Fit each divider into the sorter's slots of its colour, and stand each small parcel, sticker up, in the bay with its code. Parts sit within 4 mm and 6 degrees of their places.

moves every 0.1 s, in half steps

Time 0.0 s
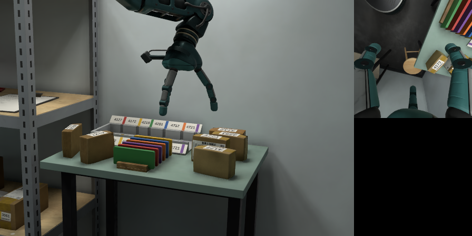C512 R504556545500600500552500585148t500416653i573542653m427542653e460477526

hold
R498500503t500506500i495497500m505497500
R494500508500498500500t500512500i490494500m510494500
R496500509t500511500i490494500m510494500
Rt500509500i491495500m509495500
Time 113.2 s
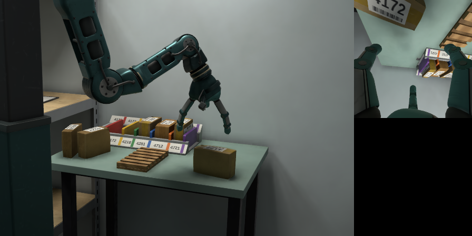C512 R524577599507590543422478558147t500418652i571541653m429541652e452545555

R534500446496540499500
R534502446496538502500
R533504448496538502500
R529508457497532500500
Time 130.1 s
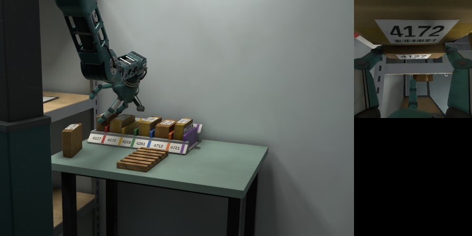C512 R434585674428566521443461428121t500426653i564537653m450529655e445536586

Ri486494502
Rt500506501i489495502
Rt500502501i496498501
R500502500t500499500i501500500
Rt500499500m499501500
Rt500499500i501501500m498501500
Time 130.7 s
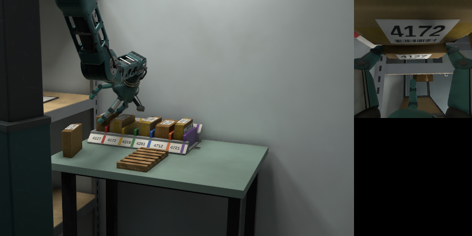C512 R434585674428566521443461428124t500424653i566538653m449529655e445536586

Rt500498500i501501500m497502500
R498500499t500494500i504502501m491505500
R498496499i506503500m485509499
R500490500t500493499i505503500m485509498
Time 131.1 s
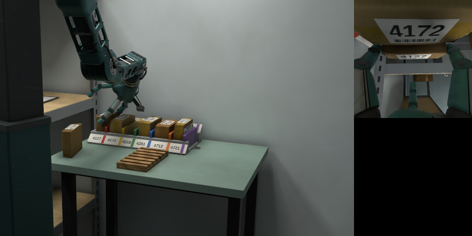C512 R434585674428566521443461428138t500419653i571541653m441534656e445536586

R500478500t500498500
R500466497t500501500m494503498
R494456481502496501500t500502500i499499500
R485452462502494504500i497499500
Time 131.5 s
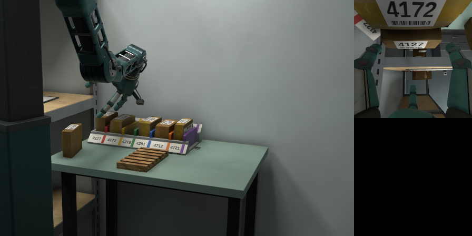C512 R433578671427566521444461427148t500418653i573542653m430540653e445537584

R474464434501492506500
R465482412502490507500
R460496399502488507500
R459500396502488507500
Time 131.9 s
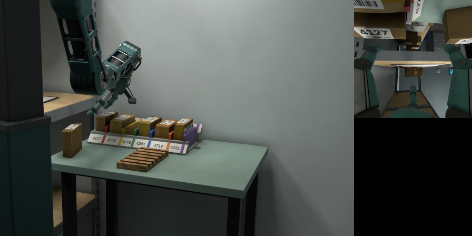C512 R427574656424563518449461423147t500418652i571541653m430541653e441544571

R458500398501488508500
R460502399501488508500
R460502402501488508500
R462502406501488508500
